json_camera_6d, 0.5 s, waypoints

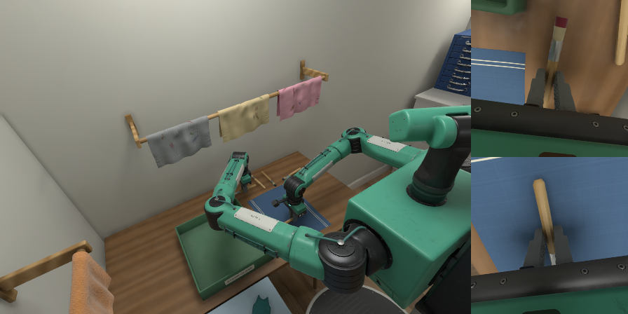R 275 288 1111, 12 79 60, -46 -49 74, 13. L 47 173 1260, 13 78 61, -43 -51 75, 13. Base. Camera 1730, -13 -79 -60
{"right": {"position": [0.275, 0.288, 1.111], "rotation": [-0.879, 0.365, -0.306, -0.460, -0.486, 0.743], "gripper": 0.013}, "left": {"position": [0.047, 0.173, 1.260], "rotation": [-0.895, 0.356, -0.270, -0.427, -0.509, 0.747], "gripper": 0.013}, "base": [0.000, 0.000, 0.000]}

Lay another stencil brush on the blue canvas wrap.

{"right": {"position": [0.276, 0.294, 1.115], "rotation": [-0.880, 0.364, -0.306, -0.460, -0.487, 0.743], "gripper": 0.009}, "left": {"position": [0.047, 0.173, 1.260], "rotation": [-0.895, 0.355, -0.270, -0.427, -0.509, 0.747], "gripper": 0.009}, "base": [0.000, 0.000, 0.000]}
